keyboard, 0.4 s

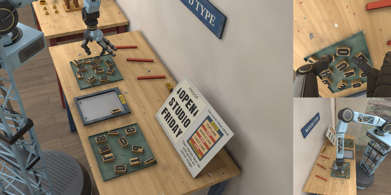R -261 1201 1593, 4 100 -1, 100 -4 -8, 55, tips 0 -40 176, 30 124 157, 0 38 178, -30 125 157. Base. Camera 2139, 4 71 71, 100 -5 0

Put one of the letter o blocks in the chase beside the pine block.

> f6 w1
